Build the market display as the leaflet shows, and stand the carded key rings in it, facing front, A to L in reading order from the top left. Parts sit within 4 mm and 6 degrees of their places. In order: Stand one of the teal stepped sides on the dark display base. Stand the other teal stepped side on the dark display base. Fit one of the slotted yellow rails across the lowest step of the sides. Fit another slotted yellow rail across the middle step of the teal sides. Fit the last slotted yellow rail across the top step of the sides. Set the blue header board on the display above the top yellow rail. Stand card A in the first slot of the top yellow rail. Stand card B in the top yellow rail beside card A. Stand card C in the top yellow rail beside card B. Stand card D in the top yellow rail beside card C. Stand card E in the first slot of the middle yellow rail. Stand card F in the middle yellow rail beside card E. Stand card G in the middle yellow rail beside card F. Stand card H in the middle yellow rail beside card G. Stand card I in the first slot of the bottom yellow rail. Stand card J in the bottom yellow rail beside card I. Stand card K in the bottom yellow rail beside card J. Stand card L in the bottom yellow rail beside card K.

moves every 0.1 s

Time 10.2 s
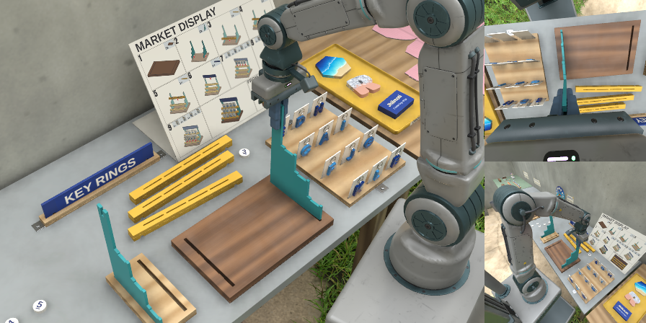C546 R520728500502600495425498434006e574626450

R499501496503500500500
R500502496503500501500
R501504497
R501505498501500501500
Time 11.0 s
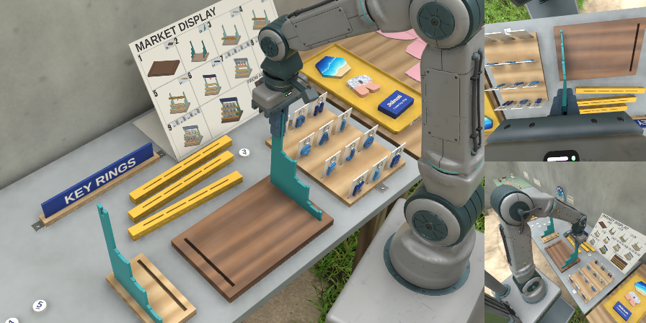C546 R520731498501600499425500434006e575625449

hold
hold
R500501500500500500515
hold
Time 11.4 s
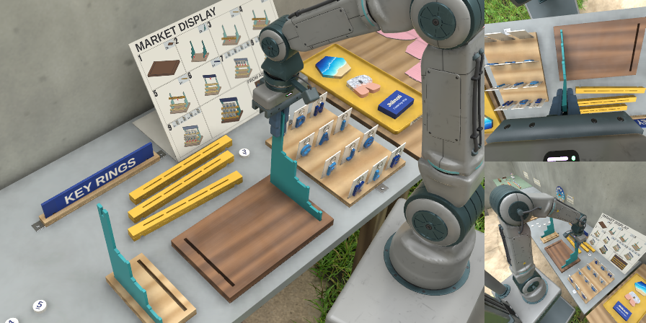C546 R520731497501600500425500434021e575625448

hold
hold
R500498500
R500488500
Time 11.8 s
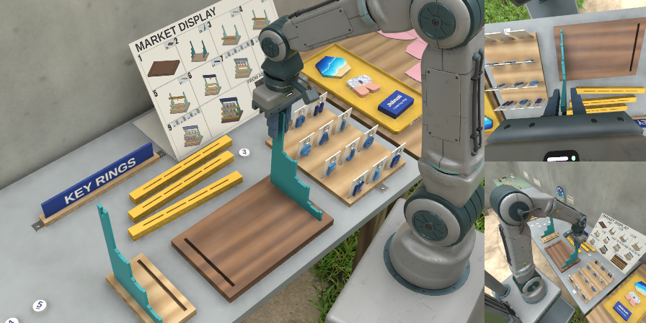C546 R520730497501600499425500434021e575625449

R500477500
R500471500
R500472500
R500473501
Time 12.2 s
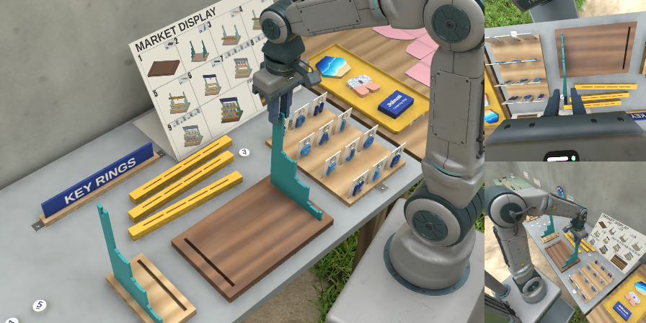C546 R520720497500600500425500434021e579624445

R499472499500500500507
R494469495
R485468488
R473473478
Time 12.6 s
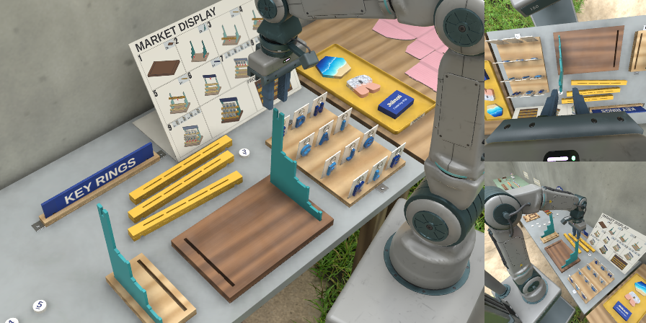C546 R516707495500600500425500434028e582624443

R464480470
R458489466
R457494465
R457498465
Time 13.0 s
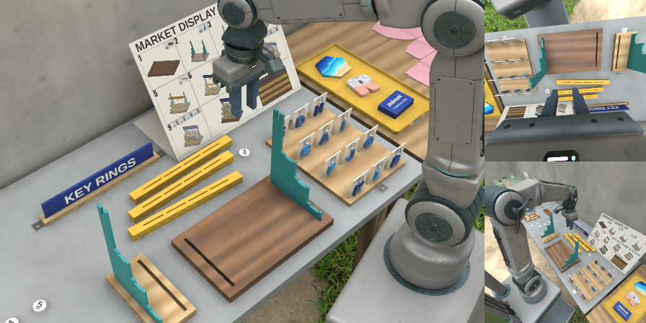C546 R502703483501600500425501434028e577624443

R457499465
R456500465
R456499465
R456499465
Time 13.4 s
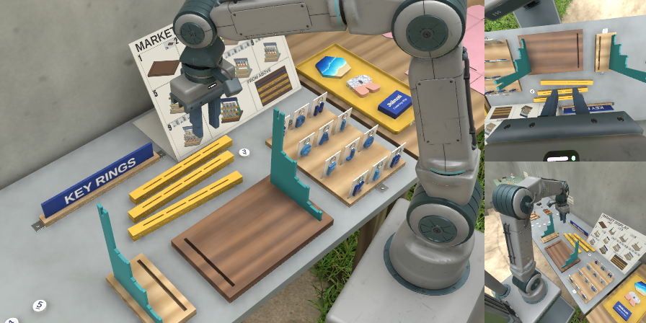C546 R484703469501600500425501434028e567627445

R457499465
R457500464
R457500465
R457500465
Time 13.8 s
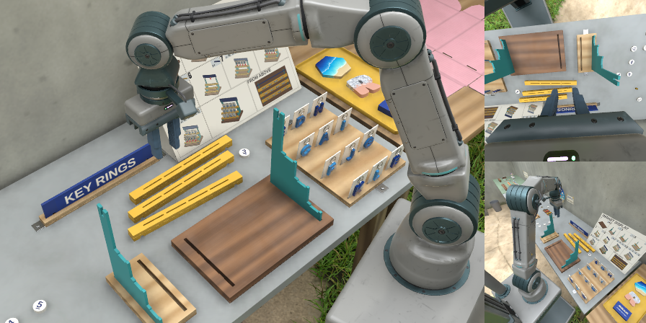C546 R465702454501600500425501434028e553631446

R457501465
R457503465
R457506466
R461513468
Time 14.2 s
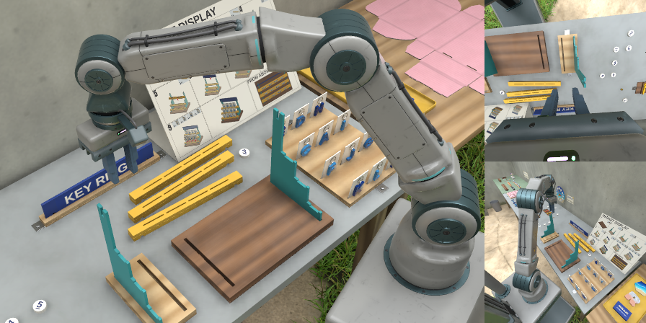C546 R447704440501600500425501434028e537640443

R468519474
R479523483
R489522491
R496514497
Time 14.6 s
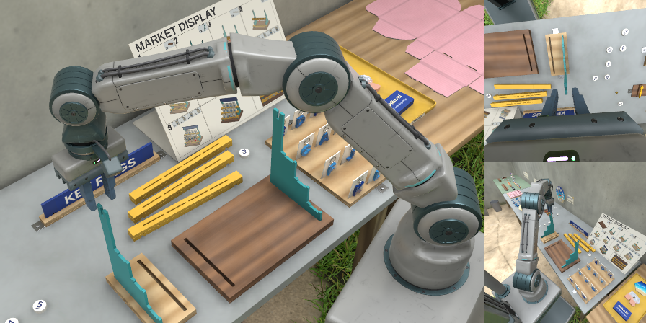C546 R439712434501600500425501434028e527648440

hold
hold
R501500500500499500500
R500500500
R500502500
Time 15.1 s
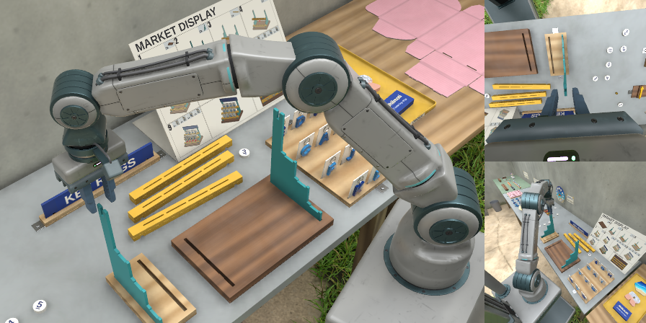C546 R439713434501600500425501433028e526648440

R500511500
R501521500
R501530500
R501533501
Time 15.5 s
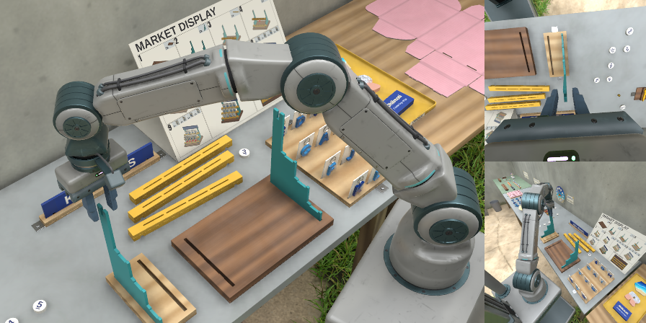C546 R439720434501600500425501433028e526648440

R500532501
R500525500
R500514500
hold
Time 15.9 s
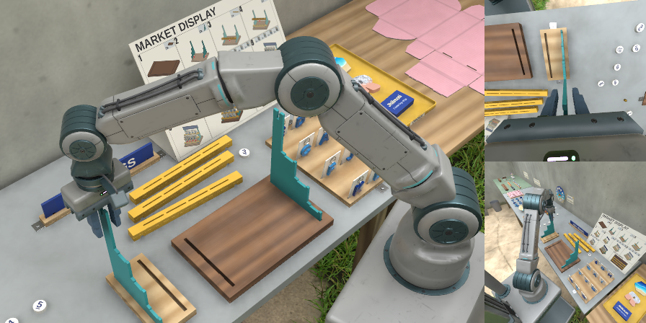C546 R439730434501600500425501433028e524650441

hold
R500499500500500500472
hold
hold
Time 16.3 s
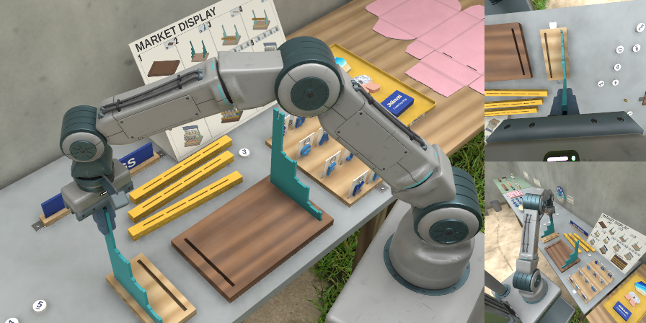C546 R439730434500600500425501433006e524650441

hold
R501498500
R501491500
R500482500
R500477500
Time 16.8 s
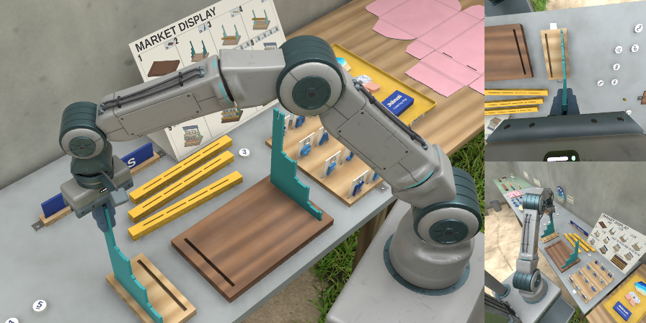C546 R440727434501600500425501433006e525649441

R501475501
R505473503
R511471508499500501500
R523477517
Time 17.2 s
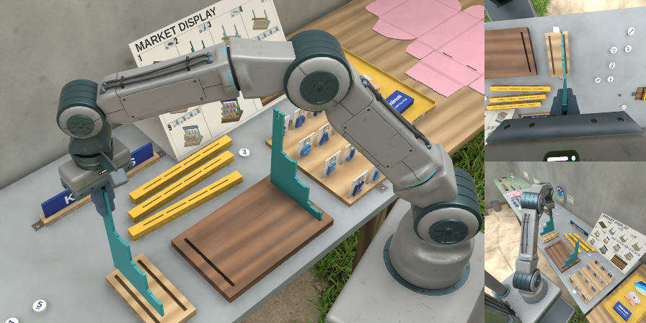C546 R441718434500600500426500433006e528646441

R534485526498501500500
R542494531497501500500
R543499532
R543501531498500500500
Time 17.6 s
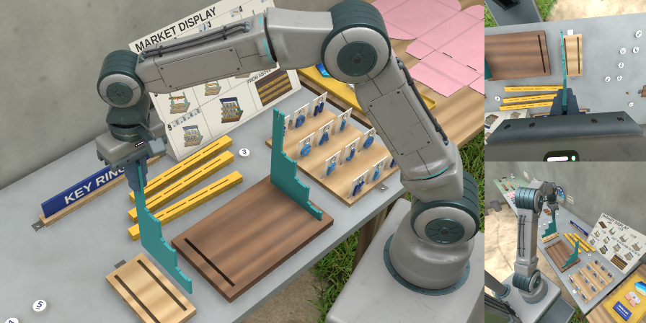C546 R456713446499600497425497434006e543636445

R541502530498500500500
R537508528498500500500
R531515523498500500500
R520521514
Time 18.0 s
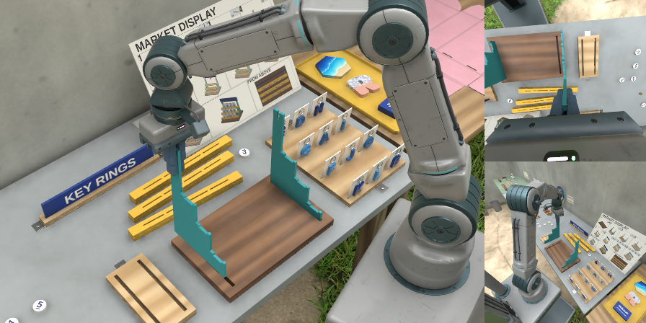C546 R472716457498600494425495434006e555631447

R509521506
R503514502500500500500
hold
hold
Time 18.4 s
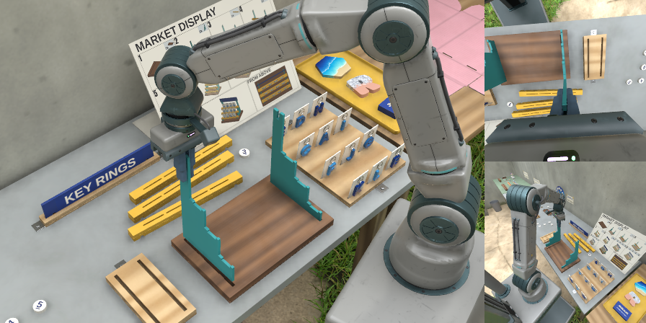C546 R474722458498600493425494434006e555631448

hold
hold
R500501500
R500503500
R500506500
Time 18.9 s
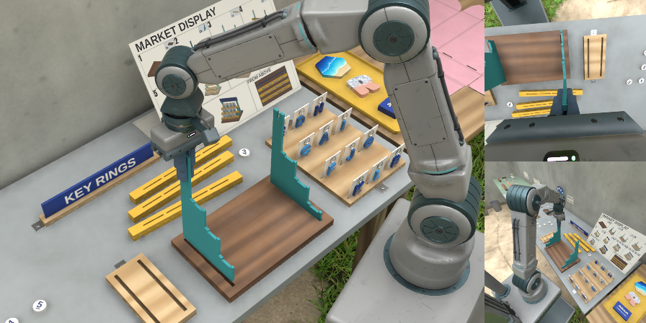C546 R474723458498600493425494434006e555631448

R500506500
R500506500
R499505500
R500506500
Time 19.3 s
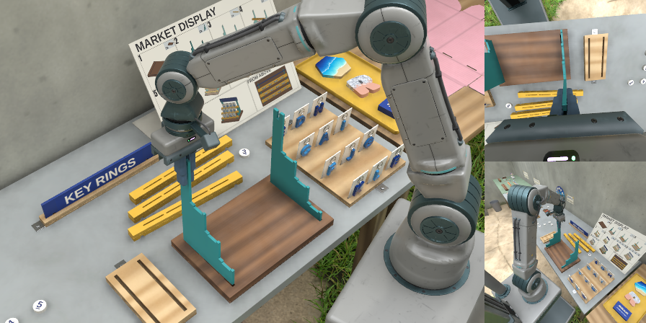C546 R474725458498600493425494434006e554631448

hold
R501502501
R502500502
R504500503
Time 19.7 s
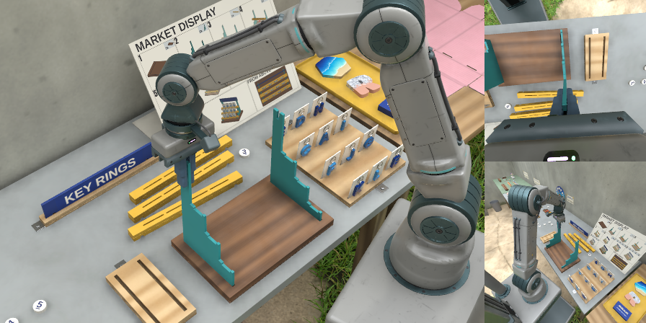C546 R474726458498600493425494434006e554631448

R505500504
R503500504500500499500
R500500502501500498500
R497501500502500497500
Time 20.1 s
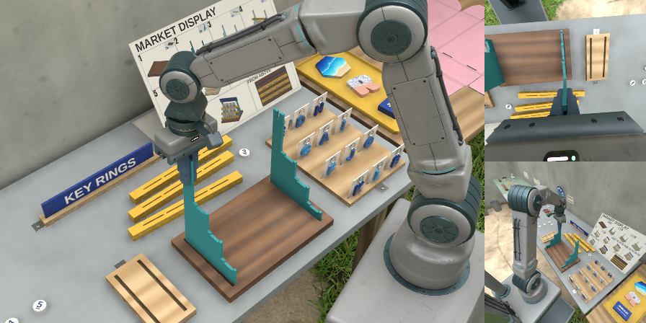C546 R475726459498600492425494434006e554631449

R496502499503500498500
R496502499503500498500
R495502499
R495501499503500498500
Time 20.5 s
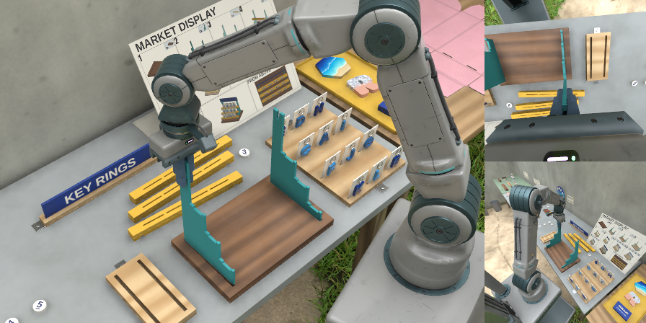C546 R473727459501600495425497434006e552632449

R497502497503500499500
R499501496503500500500
R501502496503500501500
R501503497
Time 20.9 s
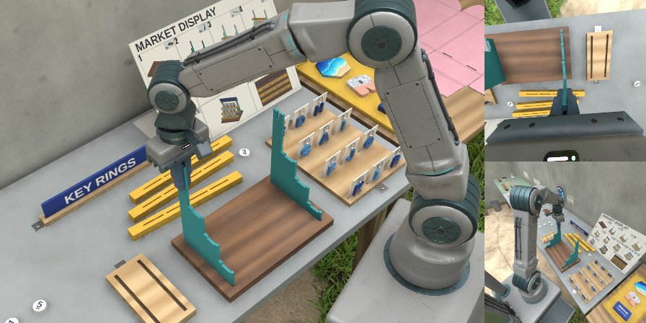C546 R473727457502600499425500434006e551632447

R501505498
R501505499
R501506498501500500500
R501505498
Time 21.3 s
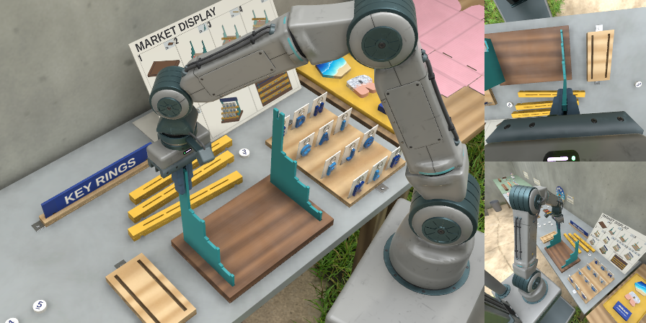C546 R473730457501600500425500434006e551632447

hold
hold
R501500501500500500515
hold
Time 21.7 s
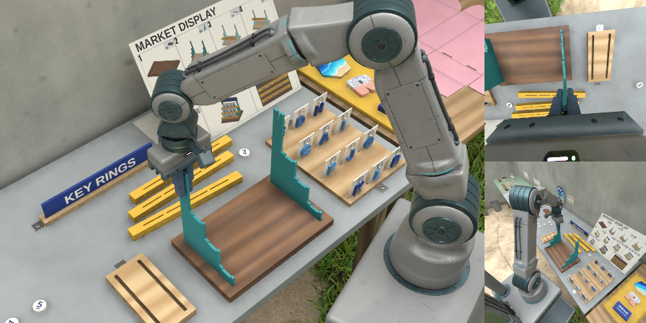C546 R473730456501600500425501434021e551633447

R500499500
R500491500
R499481500
R499473500
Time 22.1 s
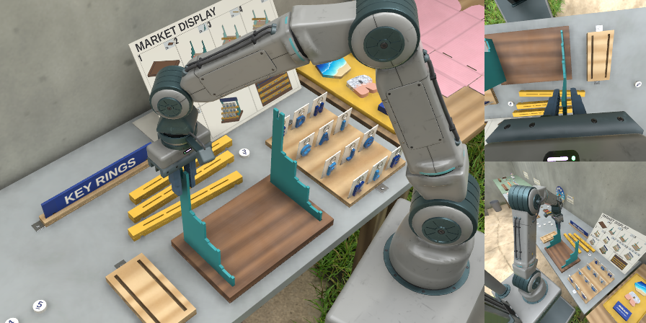C546 R473727456501600500425501434021e552632446

R500472500
R500473500
R500472501500500500513
R499476512500496500500
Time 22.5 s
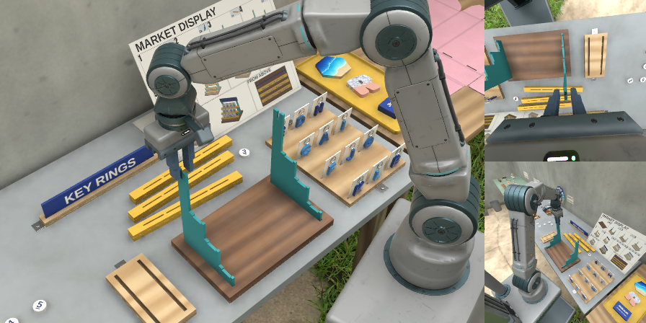C546 R473716457501600500425501434032e555630445

R498480527500491500500
R496485539500486500500
R496486541500483500500
R497490538500481500500
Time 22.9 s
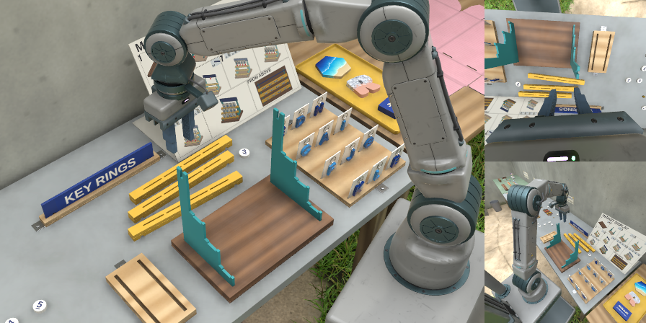C546 R472709469501600500437501422034e555631449

R497493535500480500500
R497505529500480500500
R498518521500480500500
R499527512500481500500
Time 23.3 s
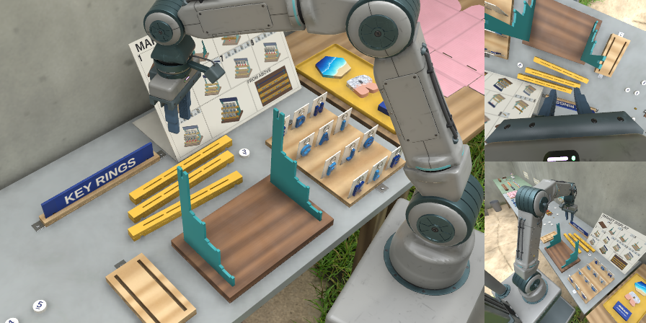C546 R471710481501600500461500408034e552633455

R500530508500481500500
R500531505500481500500
R500531504500480500500e494506512
R500531503500480500500
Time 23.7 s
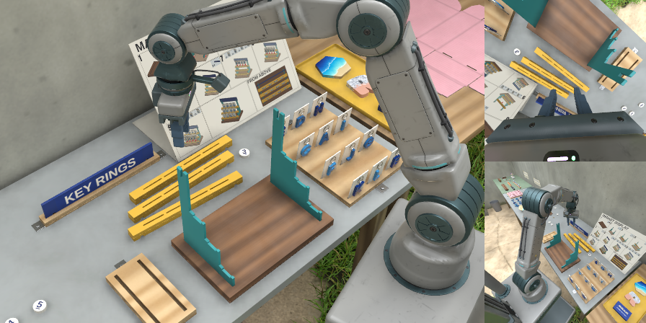C546 R471722484501600500487500401034e549635459

R499531502500481500500
R500531502500481500500
R500531502500481500500
R500532502500481501500
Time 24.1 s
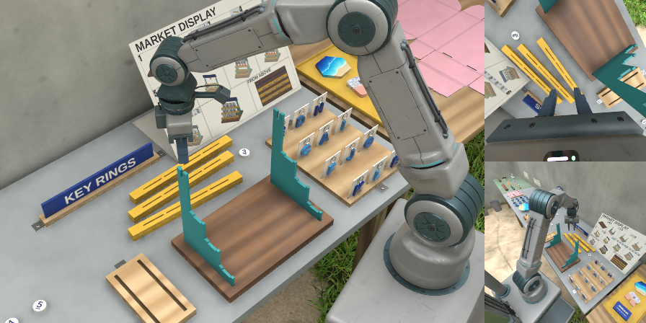C546 R471735485501600500514500401034e546638463

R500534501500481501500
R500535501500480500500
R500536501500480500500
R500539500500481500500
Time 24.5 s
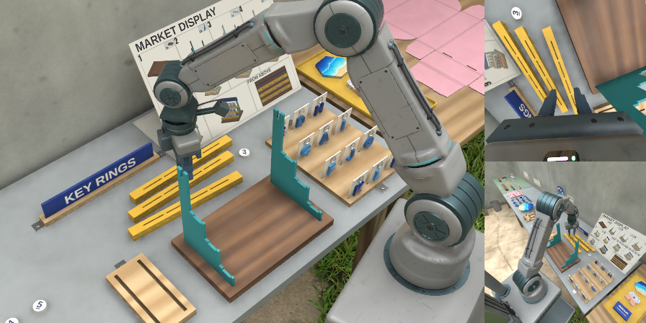C546 R470749485501600500540500409034e542643468

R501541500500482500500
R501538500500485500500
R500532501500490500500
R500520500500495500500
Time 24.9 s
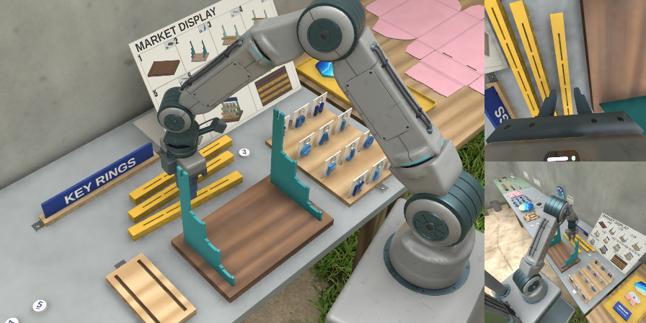C546 R471764485501600500558499419034e536649473

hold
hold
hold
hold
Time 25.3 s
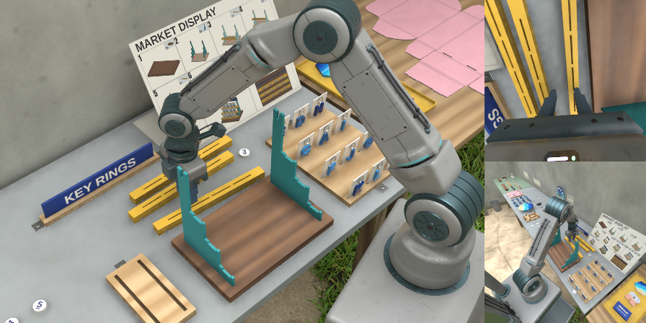C546 R471766485501600500560499420034e535650473

hold
R507490502
R515482505
R527484508
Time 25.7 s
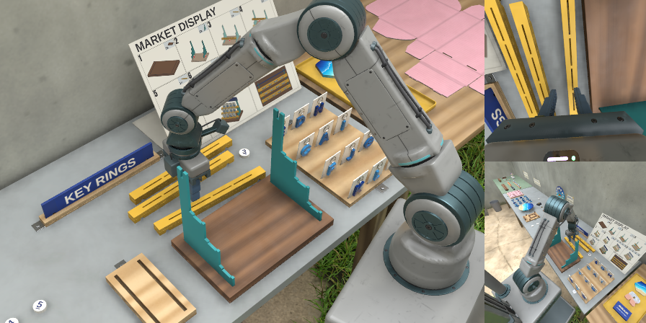C546 R473763486501600500560500420034e538647473

R533496510
R527510508
R515516505
R505514501
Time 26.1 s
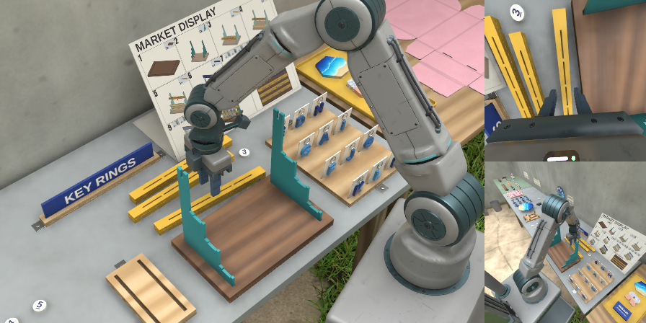C546 R483764489501600500560499420034e544644474

hold
hold
hold
R500500500
R501506500
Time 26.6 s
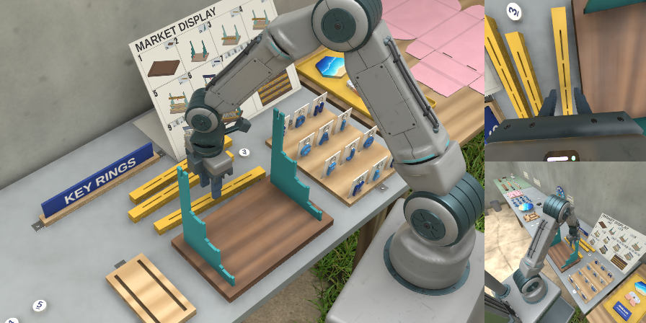C546 R484766489501600500560499420034e543645474

R501518500
R501524500
R500520500
R500511501
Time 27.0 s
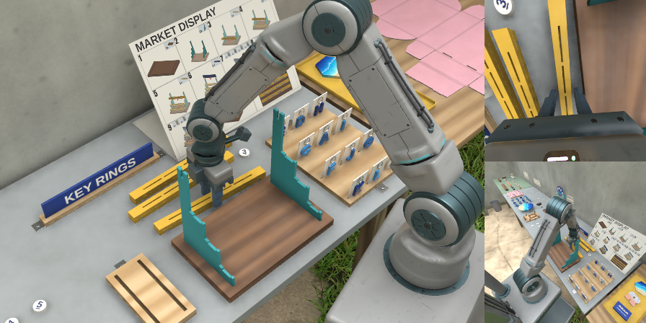C546 R484773489501600500560499420034e539648476

hold
hold
hold
R500500500501500500466
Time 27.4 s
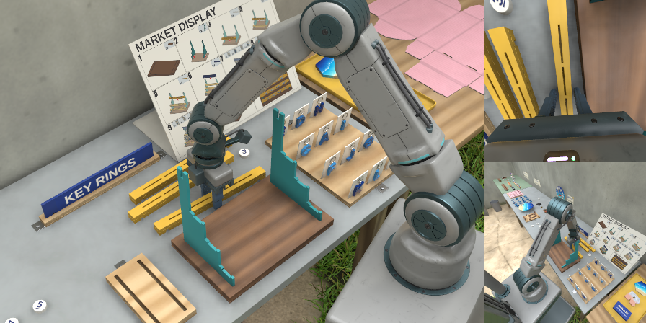C546 R484775489501600500560499420034e539649476

R500500500
hold
hold
R500497500500500500500
R500491500
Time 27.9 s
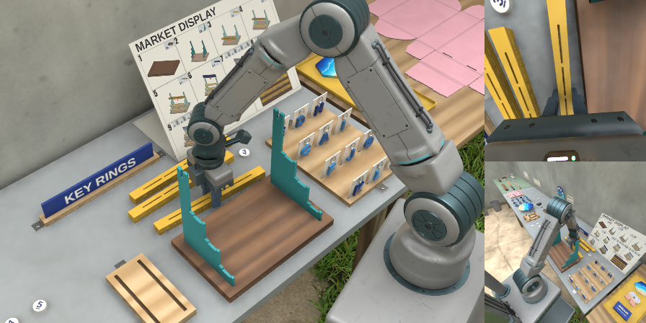C546 R484774489501600501560500420024e539649476

R500480500
R501469500
R501457500
R501448500
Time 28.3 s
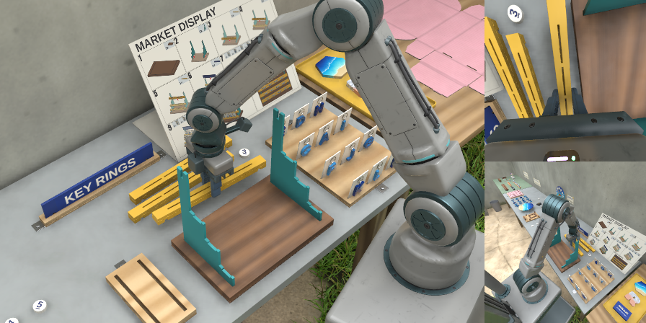C546 R484763489501600501560500420024e545643473

R500443499500499500500
R501442499
R501441498501499501500
R503441498501499501500
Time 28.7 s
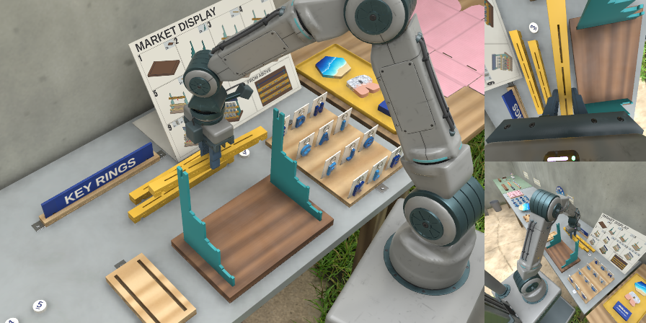C546 R484740488501600502560501420024e555635465

R503441497
R504442496500499500500
R506443494501499501500
R509443491
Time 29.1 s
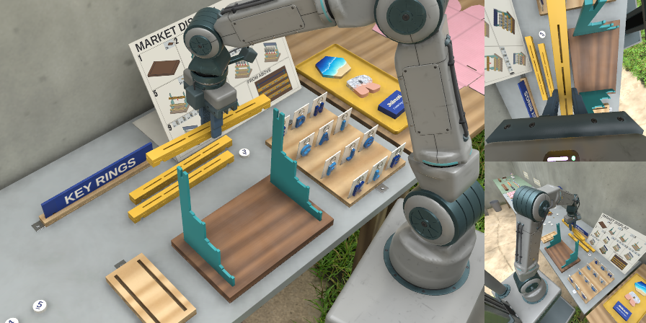C546 R486717487499600503562503421024e565629457

R516453483501499501500
R524471473501498500500
R533492465501498500500
R536508461
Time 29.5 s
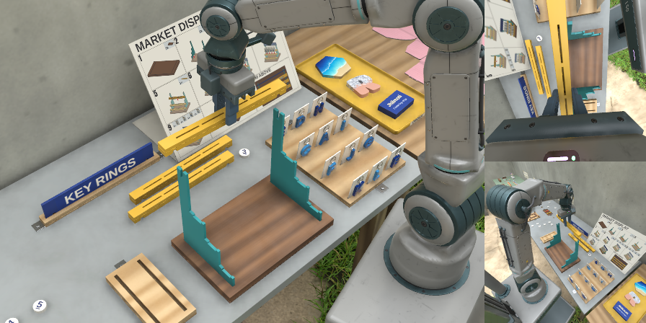C546 R495704477498600504563505423024e576625445

R537518461500499501500
R537522461501499501500
R534529464
R527539471501499500500
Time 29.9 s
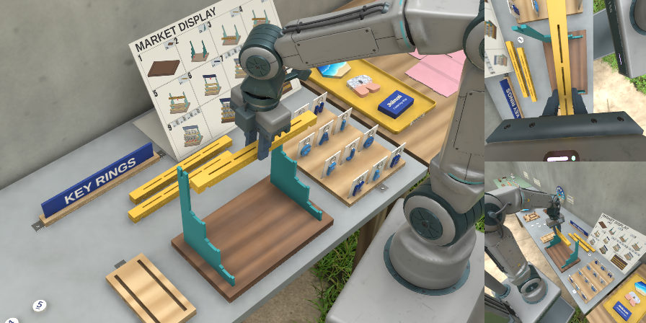C546 R509712461496600506564507423024e589623431

R518549481500498500500
R512554488
R508556492500499501500
R505557494501499501500
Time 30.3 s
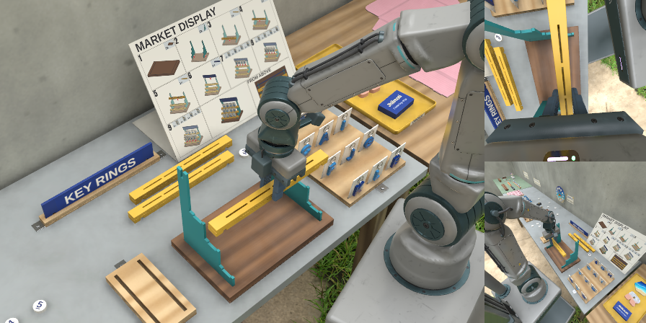C546 R515731455496600506565507425024e586623434

R503556496
R502553498
R501546499
R501537499
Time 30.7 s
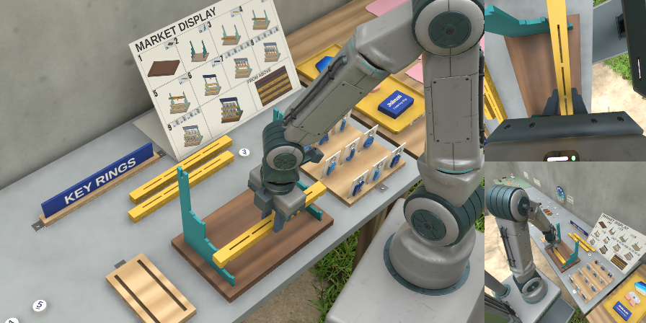C546 R516755454495600507566508425024e571626446

R501525499e476508517
R500511500
R500502501
hold
